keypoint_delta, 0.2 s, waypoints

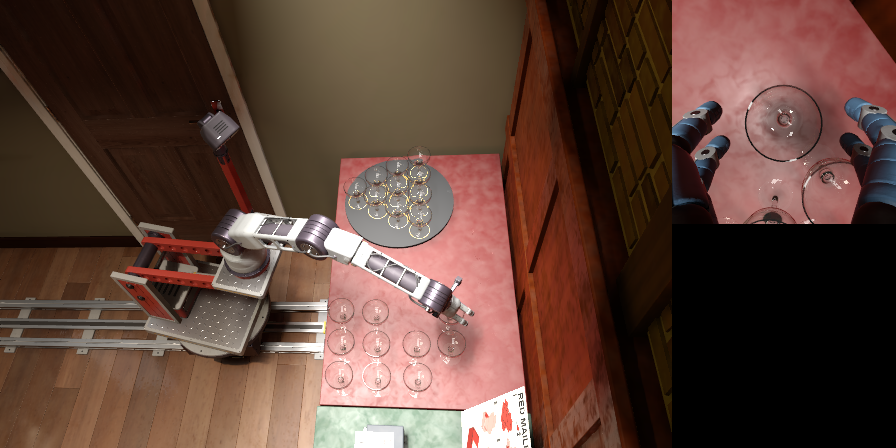R 145 1709 802, 24 93 29, 76 0 -65, 111, tips 18 -64 147, 18 63 147, -18 64 147, -18 -63 146. Base. Camera 1852, -11 82 56, 99 13 0

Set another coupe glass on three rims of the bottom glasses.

R499512501506500494495500504t500506500i500495500m500495500r500506500
